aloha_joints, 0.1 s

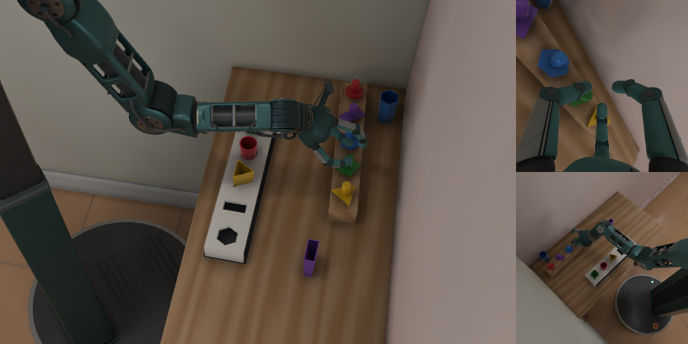R joints 37 17 81 35 -75 42, 557 -286 920, 61 -46 -64, -27 -88 38, 38, tips 0 -27 153, 23 14 153, -24 14 153. Torso joints 772. Base. Camera -133 -988 2247, 30 47 -83, 85 -53 0
[0.651, 0.300, 1.419, 0.618, -1.301, 0.737, 0.26, 0.000, -0.027, 0.153, 0.023, 0.014, 0.153, -0.024, 0.014, 0.153, 0.772, 0.000, 0.000, 0.000]

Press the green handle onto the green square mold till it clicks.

[0.650, 0.301, 1.363, 0.627, -1.256, 0.705, 0.25, 0.000, -0.027, 0.153, 0.024, 0.013, 0.153, -0.023, 0.014, 0.152, 0.772, 0.000, 0.000, -0.001]
